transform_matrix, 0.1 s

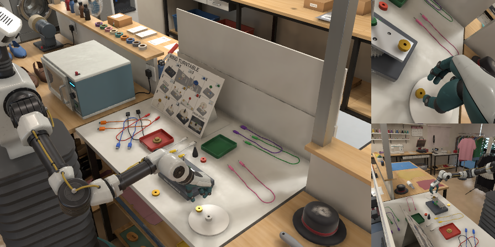R 459 -514 938, -1 -1 -100, 100 5 -1, 30, tips 15 24 124, 24 69 125, 6 69 125, -10 40 66, -21 39 59. Camera -85 -1423 1955, 41 73 -55, 86 -51 -5
matrix: -0.048 0.999 -0.010 0.459 0.999 0.048 -0.008 -0.514 -0.007 -0.011 -1.000 0.938; gripper: 0.030; thumb: 0.015 0.024 0.124; index: 0.024 0.069 0.125; middle: 0.006 0.069 0.125; ring: -0.010 0.040 0.066; little: -0.021 0.039 0.059

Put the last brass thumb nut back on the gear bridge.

matrix: -0.170 0.986 0.002 0.459 0.986 0.170 -0.003 -0.518 -0.004 0.001 -1.000 0.915; gripper: 0.029; ring: -0.011 0.040 0.066; little: -0.021 0.039 0.060
